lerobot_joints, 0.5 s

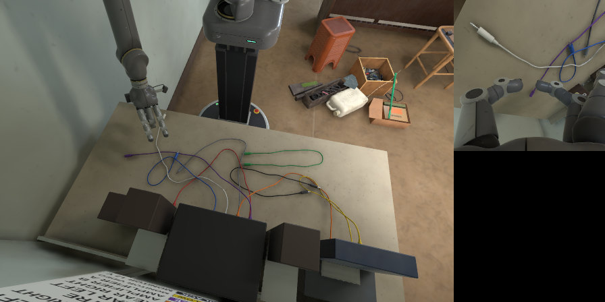R joints 68 49 25 124 -23 -1 -73, 453 -281 89, 36 6 -93, 68 66 30, 22, tips 0 -24 158, 30 125 157, 0 22 160, -30 125 157. Torso joints 897. Base. Camera 876 158 863, -42 -10 -90, -22 98 0
{"j1.pos": 68.3, "j2.pos": 49.3, "j3.pos": 24.8, "j4.pos": 123.5, "j5.pos": -22.5, "j6.pos": -0.5, "j7.pos": -72.6, "grip.pos": 15, "thumb_x.pos": 0.0, "thumb_y.pos": -23.9, "thumb_z.pos": 157.7, "index_x.pos": 30.3, "index_y.pos": 124.8, "index_z.pos": 156.7, "middle_x.pos": 0.0, "middle_y.pos": 21.5, "middle_z.pos": 159.9, "ring_x.pos": -30.3, "ring_y.pos": 124.9, "ring_z.pos": 156.7, "t1.pos": 897.1, "forward.pos": 0.0, "left.pos": 0.0, "turn_left.pos": 0.0}

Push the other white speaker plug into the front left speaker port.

{"j1.pos": 40.1, "j2.pos": 43.0, "j3.pos": 4.3, "j4.pos": 133.2, "j5.pos": 17.3, "j6.pos": -22.9, "j7.pos": -52.8, "grip.pos": 14, "thumb_x.pos": 0.0, "thumb_y.pos": -24.4, "thumb_z.pos": 157.5, "index_x.pos": 30.3, "index_y.pos": 124.7, "index_z.pos": 157.5, "middle_x.pos": 0.0, "middle_y.pos": 21.4, "middle_z.pos": 160.0, "ring_x.pos": -30.3, "ring_y.pos": 125.7, "ring_z.pos": 156.6, "t1.pos": 896.4, "forward.pos": 0.2, "left.pos": 0.0, "turn_left.pos": 0.0}
